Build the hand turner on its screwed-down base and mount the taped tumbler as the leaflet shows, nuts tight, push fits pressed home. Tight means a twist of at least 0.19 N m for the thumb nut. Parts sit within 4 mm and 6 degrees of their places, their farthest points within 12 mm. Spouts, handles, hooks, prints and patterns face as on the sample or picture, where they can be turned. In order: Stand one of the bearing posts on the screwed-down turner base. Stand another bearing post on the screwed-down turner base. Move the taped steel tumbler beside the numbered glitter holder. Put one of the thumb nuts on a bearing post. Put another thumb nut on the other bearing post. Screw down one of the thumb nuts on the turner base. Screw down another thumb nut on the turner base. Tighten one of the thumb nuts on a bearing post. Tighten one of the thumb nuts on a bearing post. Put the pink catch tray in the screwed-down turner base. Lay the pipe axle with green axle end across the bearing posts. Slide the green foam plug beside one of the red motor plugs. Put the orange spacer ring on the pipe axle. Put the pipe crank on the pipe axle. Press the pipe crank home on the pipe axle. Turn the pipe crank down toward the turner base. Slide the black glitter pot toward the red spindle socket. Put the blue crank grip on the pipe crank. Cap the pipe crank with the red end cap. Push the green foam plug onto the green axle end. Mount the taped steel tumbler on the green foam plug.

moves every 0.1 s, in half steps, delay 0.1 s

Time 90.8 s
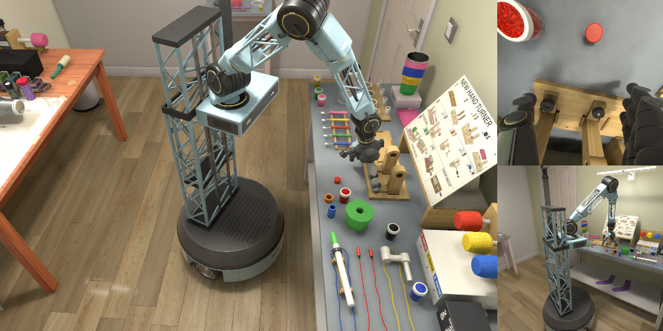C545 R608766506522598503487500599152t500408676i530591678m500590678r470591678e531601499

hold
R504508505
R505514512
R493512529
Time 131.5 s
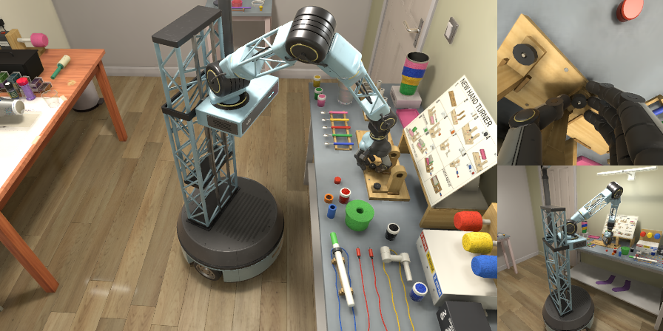C545 R618769519513598513434499576029t500470676i530517678m500523679r470518678e536613488

R502502499499526498500m500498499r500496500
R502504499498538501500t500511497i500496499m500493498r500496499
R500504500498546501500t500522492i500492496m500486495r500492496
R500502500498552501500t500529488i500488494m500481494r500488494
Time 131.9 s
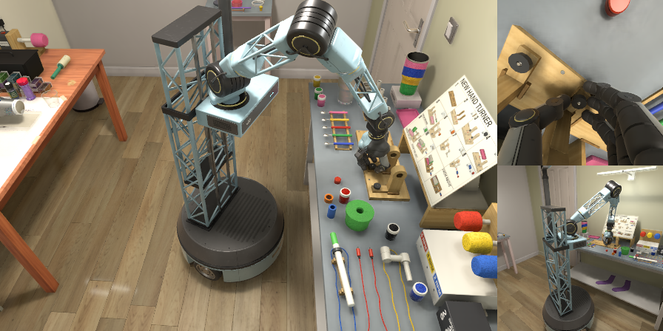C545 R617769518515598510451499587026t500473675i530512677m500523678r470513677e539609496

R500502500499556498500t500525489
R497500503499558498500t500524489i500493497m500479493r500493497
R497500505497558500500t500523490m500477493r500496499
R497500505498556501500i500498500r500498500
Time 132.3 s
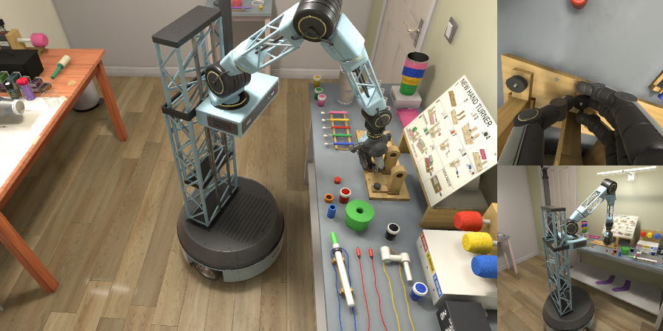C545 R618769518518598504486499599021t500479674i530501672m500523678r470502672e544603509

R497500505498550501500m500476492
R497500505500534500500
Ri500498500m500474491r500499500
hold
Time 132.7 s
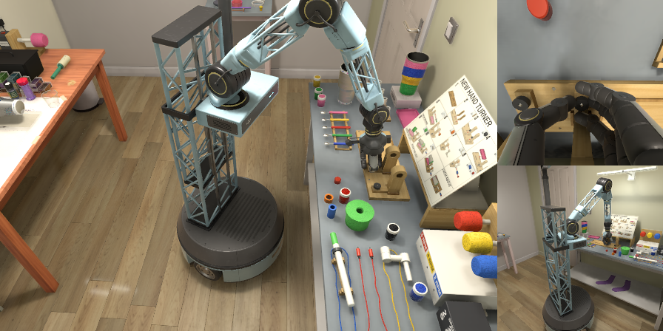C545 R617769518518598499514499599020t500480674i530500672m500524679r470501672e547601517

R503500503
hold
Rt500511496m500487496
Rt500501500m500499500
Rt500499500i500501500m500501500r500501500
